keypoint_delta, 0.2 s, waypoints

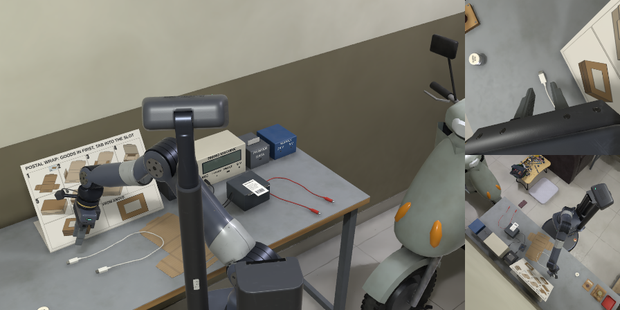R -509 1148 1346, -34 93 -15, -39 1 92, 34. Base. Camera 1241, -1 53 85, 100 2 0

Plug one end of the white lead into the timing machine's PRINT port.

R481537490499499497496498486 B500500500
